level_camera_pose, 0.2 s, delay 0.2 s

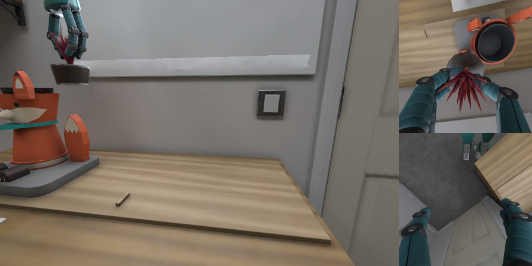R 316 -181 26, 0 100 0, -69 0 72, 126, tips 0 -75 146, 12 74 147, -12 74 147. L -334 -95 510, 0 100 -1, -93 1 37, 20, tips 0 20 145, 12 -17 146, -12 -17 146. Base. Head 46 13. Camera 225, 0 22 97, 100 0 0
R579455256500600500431500572126t500500500i500500500m500500500 L417476377500600499407501537020t500500500i500500500m500500500 B500500500 E500500

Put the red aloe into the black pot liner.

L395475371499600500400499496006t500490497i500508497m500508497 E499500
